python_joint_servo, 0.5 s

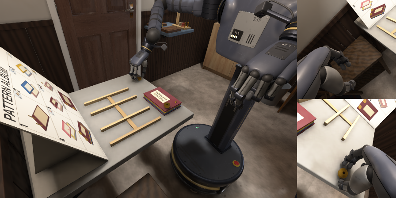R joints 86 78 -113 127 38 -45 61, 447 -294 21, 0 0 -100, 98 19 0, 34, tips 14 22 124, 24 71 125, 6 71 126, -10 40 66, -21 39 59. L joints 82 66 -62 134 68 -91 63, 451 236 234, 0 0 -100, -100 0 0, 34, tips 15 -23 125, 24 -71 126, 6 -71 126, -10 -40 66, -21 -39 60. Torso joints 688. Base. Camera 800 366 451, -42 -67 -61, -86 51 4
right.servo_j([1.498, 1.358, -1.980, 2.208, 0.660, -0.781, 1.069])
right.gripper.move(0.034)
right.move_thumb(0.014, 0.022, 0.124)
right.move_index(0.024, 0.071, 0.125)
right.move_middle(0.006, 0.071, 0.126)
right.move_ring(-0.010, 0.040, 0.066)
right.move_little(-0.021, 0.039, 0.059)
left.servo_j([1.427, 1.152, -1.088, 2.335, 1.182, -1.593, 1.104])
left.gripper.move(0.034)
left.move_thumb(0.015, -0.023, 0.125)
left.move_index(0.024, -0.071, 0.126)
left.move_middle(0.006, -0.071, 0.126)
left.move_ring(-0.010, -0.040, 0.066)
left.move_little(-0.021, -0.039, 0.060)
torso.move(0.688)
base.move(0.000, 0.000, 0.000)

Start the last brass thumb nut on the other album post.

right.servo_j([1.487, 1.357, -1.982, 2.205, 0.644, -0.774, 1.079])
right.gripper.move(0.024)
right.move_thumb(0.015, 0.029, 0.124)
right.move_index(0.024, 0.064, 0.125)
right.move_middle(0.006, 0.066, 0.126)
left.move_thumb(0.015, -0.022, 0.125)
